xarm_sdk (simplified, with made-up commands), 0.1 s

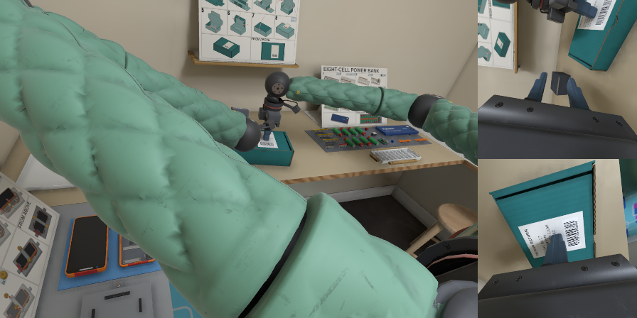R 819 -233 83, 0 0 -100, -88 47 0, 0. L 778 -47 192, 83 -44 -34, -30 17 -94, 40. Base. Camera 122 426 600, 66 -51 -56, -54 -83 13
right.set_servo_cartesian([819.1, -233.1, 83.4, -179.7, 0.0, -118.4])
right.set_gripper_position(0)
left.set_servo_cartesian([778.5, -46.9, 192.4, -110.2, 0.2, -118.3])
left.set_gripper_position(309)
base.move(0.0, 0.0, 0.0)

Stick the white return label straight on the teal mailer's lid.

right.set_servo_cartesian([817.5, -231.9, 82.3, -179.9, -0.1, -118.4])
left.set_servo_cartesian([798.9, -3.8, 200.3, -110.2, 0.1, -118.3])
